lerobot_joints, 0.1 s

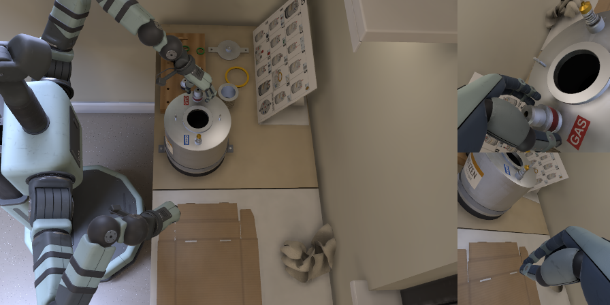R joints 159 78 67 133 78 -26 -60, 359 -265 1048, 0 0 -100, 83 56 0, 0, tips 13 37 104, 14 46 105, 5 37 57, -8 35 50. L joints 152 30 38 115 32 -12 -34, 498 129 1013, 0 1 -100, -89 46 1, 50, tips 13 -6 105, 20 -68 105, 6 -69 106, -8 -34 51. Torso joints 655. Base. Camera 372 -599 2264, 14 38 -91, 99 -14 9
{"right_j1.pos": 159.0, "right_j2.pos": 78.3, "right_j3.pos": 67.4, "right_j4.pos": 133.0, "right_j5.pos": 77.9, "right_j6.pos": -25.7, "right_j7.pos": -60.1, "right_grip.pos": 0, "right_thumb_x.pos": 12.7, "right_thumb_y.pos": 36.8, "right_thumb_z.pos": 103.9, "right_index_x.pos": 13.6, "right_index_y.pos": 46.3, "right_index_z.pos": 104.7, "right_middle_x.pos": 5.4, "right_middle_y.pos": 37.2, "right_middle_z.pos": 57.0, "right_ring_x.pos": -8.3, "right_ring_y.pos": 35.2, "right_ring_z.pos": 50.1, "left_j1.pos": 152.5, "left_j2.pos": 30.3, "left_j3.pos": 37.8, "left_j4.pos": 114.7, "left_j5.pos": 32.0, "left_j6.pos": -12.2, "left_j7.pos": -33.8, "left_grip.pos": 62, "left_thumb_x.pos": 12.6, "left_thumb_y.pos": -6.2, "left_thumb_z.pos": 104.9, "left_index_x.pos": 20.1, "left_index_y.pos": -68.1, "left_index_z.pos": 105.5, "left_middle_x.pos": 5.5, "left_middle_y.pos": -69.0, "left_middle_z.pos": 105.5, "left_ring_x.pos": -8.4, "left_ring_y.pos": -34.4, "left_ring_z.pos": 50.9, "t1.pos": 654.6, "forward.pos": 0.0, "left.pos": 0.0, "turn_left.pos": 0.0}

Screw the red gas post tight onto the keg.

{"right_j1.pos": 158.9, "right_j2.pos": 78.3, "right_j3.pos": 67.4, "right_j4.pos": 133.0, "right_j5.pos": 77.9, "right_j6.pos": -25.7, "right_j7.pos": -60.1, "right_grip.pos": 1, "right_thumb_x.pos": 12.6, "right_thumb_y.pos": 39.2, "right_thumb_z.pos": 103.0, "right_index_x.pos": 13.8, "right_index_y.pos": 43.7, "right_index_z.pos": 103.8, "right_middle_x.pos": 5.4, "right_middle_y.pos": 37.2, "right_middle_z.pos": 57.1, "right_ring_x.pos": -8.2, "right_ring_y.pos": 35.3, "right_ring_z.pos": 49.6, "left_j1.pos": 151.0, "left_j2.pos": 28.5, "left_j3.pos": 38.2, "left_j4.pos": 111.7, "left_j5.pos": 31.7, "left_j6.pos": -13.1, "left_j7.pos": -33.8, "left_grip.pos": 75, "left_thumb_x.pos": 12.6, "left_thumb_y.pos": -1.5, "left_thumb_z.pos": 104.9, "left_index_x.pos": 20.1, "left_index_y.pos": -74.8, "left_index_z.pos": 105.5, "left_middle_x.pos": 4.9, "left_middle_y.pos": -75.1, "left_middle_z.pos": 105.5, "left_ring_x.pos": -8.4, "left_ring_y.pos": -33.7, "left_ring_z.pos": 54.0, "t1.pos": 654.6, "forward.pos": -0.2, "left.pos": 0.1, "turn_left.pos": 0.0}
